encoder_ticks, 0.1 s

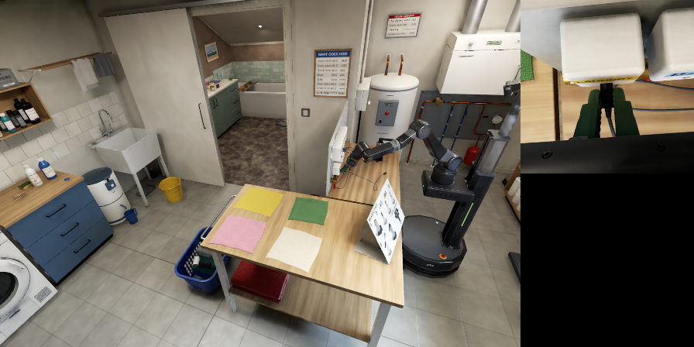R joints -35 53 48 -20 55 43, 749 332 179, 50 1 -87, 1 -100 0, 13. Torso joints 456. Base. Camera 602 1948 1252, 37 -74 -56, -92 -39 -9
1650,2655,2597,1819,2669,2533,13,456,0,0,2048

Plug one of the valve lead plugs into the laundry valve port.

1648,2644,2626,1800,2638,2554,27,456,1,0,2047
